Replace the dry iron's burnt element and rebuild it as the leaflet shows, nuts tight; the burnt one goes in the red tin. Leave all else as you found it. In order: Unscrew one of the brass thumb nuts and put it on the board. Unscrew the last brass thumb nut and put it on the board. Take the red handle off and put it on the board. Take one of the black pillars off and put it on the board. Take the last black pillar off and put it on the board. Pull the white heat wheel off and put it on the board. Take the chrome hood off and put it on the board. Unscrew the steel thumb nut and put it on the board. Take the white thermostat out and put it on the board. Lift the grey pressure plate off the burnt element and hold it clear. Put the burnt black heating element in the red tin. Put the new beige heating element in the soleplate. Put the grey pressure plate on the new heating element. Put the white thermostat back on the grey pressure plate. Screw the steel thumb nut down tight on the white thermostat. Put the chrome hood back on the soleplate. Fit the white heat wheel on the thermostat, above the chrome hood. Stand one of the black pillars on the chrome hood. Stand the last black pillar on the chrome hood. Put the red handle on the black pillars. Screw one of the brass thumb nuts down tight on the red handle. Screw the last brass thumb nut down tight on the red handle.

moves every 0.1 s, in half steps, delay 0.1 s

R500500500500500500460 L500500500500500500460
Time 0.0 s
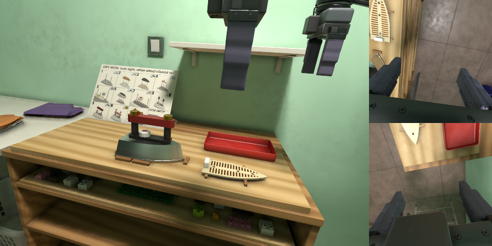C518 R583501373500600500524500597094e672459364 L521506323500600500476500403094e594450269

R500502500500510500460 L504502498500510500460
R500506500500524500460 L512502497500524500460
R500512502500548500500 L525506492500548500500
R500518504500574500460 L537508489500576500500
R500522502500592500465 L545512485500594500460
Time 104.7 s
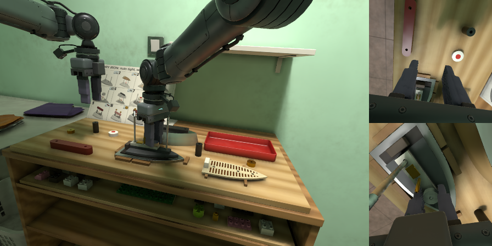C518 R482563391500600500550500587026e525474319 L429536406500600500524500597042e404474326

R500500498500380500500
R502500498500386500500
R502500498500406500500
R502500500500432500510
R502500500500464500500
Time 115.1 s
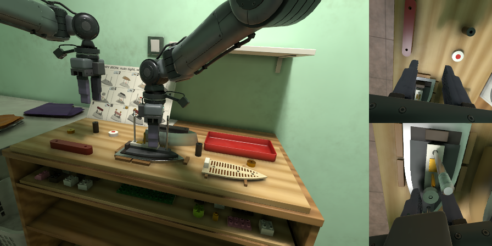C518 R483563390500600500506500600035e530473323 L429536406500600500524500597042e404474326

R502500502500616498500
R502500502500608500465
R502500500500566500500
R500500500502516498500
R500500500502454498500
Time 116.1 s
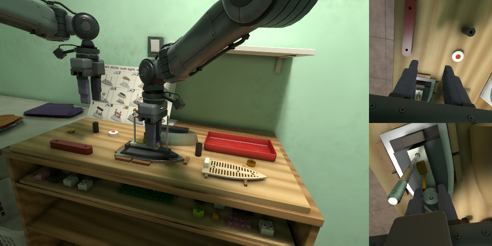C518 R482563390501600500522499598026e529473322 L429536406500600500524500597042e404474326

R502500498500404500500e524492534
R502500500500428500510
R502500500500460500500
R502500502500492500500
R502500502500526498500
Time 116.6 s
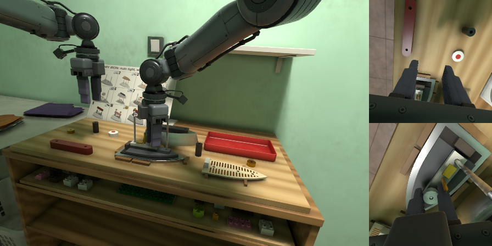C518 R482563390500600500447500585025e535471330 L429536406500600500524500597042e404474326

R500500502500556498500
R496500502500586500500
R498500502500608500500
R500500502502616500500
R500500502502618500500
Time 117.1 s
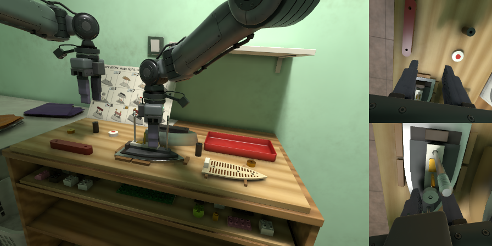C518 R483563390500600499506501600035e529473323 L429536406500600500524500597042e404474326

R502500502500616500500
R502500504500608500465
R502500502500566498500
R500500500500514498500
R500500500500454500500
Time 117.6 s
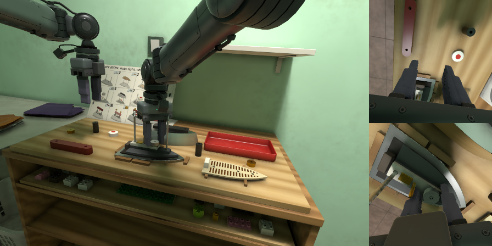C518 R483563391500600500586500552035e521474316 L429536406500600500524500597042e404474326

R500500500500406500500
R498500498500384500500
R500500498500380500500
R500500498502380500500
R500500498502384500500
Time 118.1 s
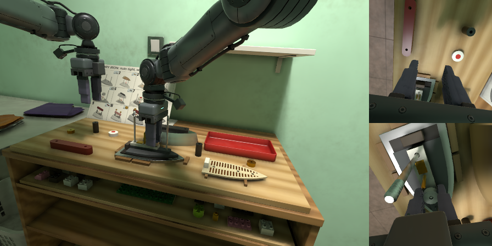C518 R482563390500600500523500597025e528474322 L429536406500600500524500597042e404474326

R502500498500402500500
R502500500500426500511
R502500500500458500500
R502500502500488500500
R502500502500522500500
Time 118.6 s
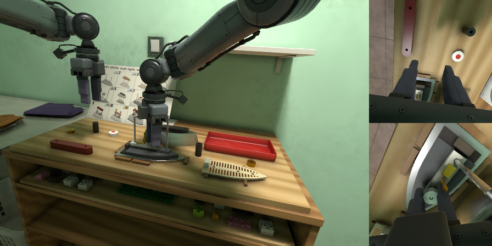C518 R482563390500600500449500586024e535471331 L429536406500600500524500597042e404474326

R500500502500554500500
R498500500500586500500
R498500502500606500500
R500500502500614500500
R500500504500616498500
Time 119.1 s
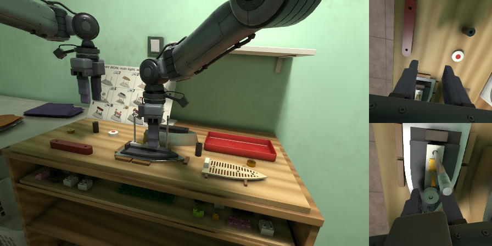C518 R483563390500600500506500600035e530473324 L429536406500600500524500597042e404474326

R502500502500616498500
R502498502502608500465
R502500500500568500500
R500500500500516498500
R500500502502452498500
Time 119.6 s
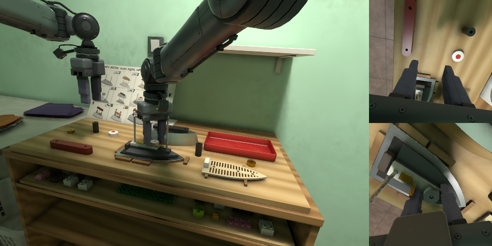C518 R483563391500600500586501551035e522475316 L429536406500600500524500597042e404474326

R500500500500404500500
R500500496498386502500
R500500498500382500500e528494528
R500500498500380500500
R502500498500384500500
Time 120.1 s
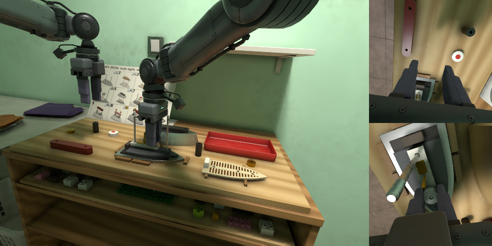C518 R482562390500600500523500597024e528474322 L429536406500600500524500597042e404474326

R502500498500402500500
R502500500500426500511
R502500500500458500500
R502500502500490500500
R500500502500524500500
